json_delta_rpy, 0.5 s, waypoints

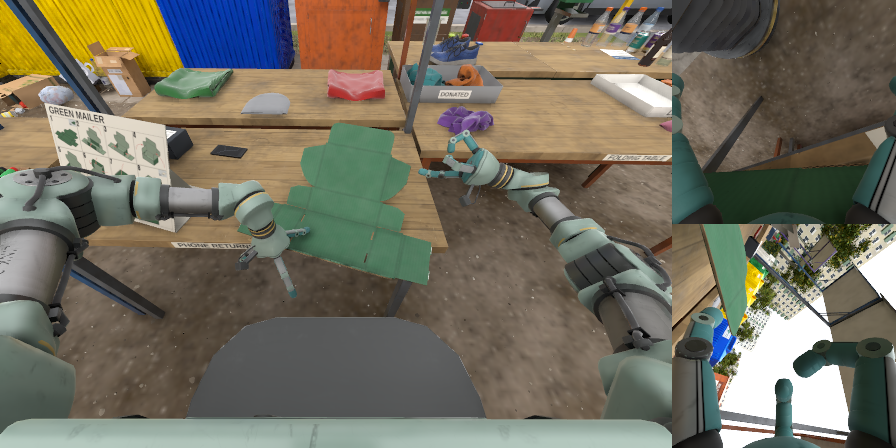R 647 -258 1016, 36 92 17, -24 -9 97, 63, tips 0 -81 147, 16 10 108, -17 9 108. L 453 152 781, -4 -12 -99, 7 99 -12, 142, tips 0 109 127, 93 -53 131, -105 -60 117. Base. Head 0 50. Camera 104 0 1379, 64 0 -77, 0 -100 0

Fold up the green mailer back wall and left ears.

{"right": {"position": {"x": -153.4, "y": 38.4, "z": -25.6}, "rotation": {"roll": -28.8, "pitch": 11.1, "yaw": 10.5}, "thumb": {"thumb_x": 0.0, "thumb_y": -0.6, "thumb_z": -0.4}, "index": {"index_x": 0.1, "index_y": 0.1, "index_z": -0.1}, "middle": {"middle_x": -0.1, "middle_y": 0.0, "middle_z": -0.1}}, "left": {"position": {"x": -1.8, "y": 0.1, "z": -1.5}, "rotation": {"roll": 0.7, "pitch": 1.1, "yaw": 0.1}, "thumb": {"thumb_x": 0.0, "thumb_y": 1.2, "thumb_z": -1.0}, "index": {"index_x": 2.0, "index_y": -1.1, "index_z": -1.6}, "middle": {"middle_x": 1.0, "middle_y": 0.2, "middle_z": -2.9}}}
